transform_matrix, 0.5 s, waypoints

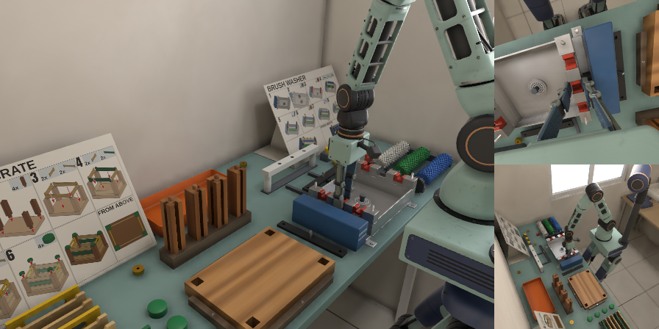R 341 -47 79, 0 0 -100, 0 100 0, 27. Base. Camera -110 820 654, 61 -66 -45, -73 -68 0
matrix: -1.000 -0.001 -0.002 0.341 -0.001 1.000 -0.003 -0.047 0.002 -0.003 -1.000 0.079; gripper: 0.027
base: 0.000 0.000 0.000

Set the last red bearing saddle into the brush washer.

matrix: -1.000 -0.002 -0.003 0.341 -0.002 1.000 -0.002 -0.047 0.003 -0.002 -1.000 0.091; gripper: 0.031
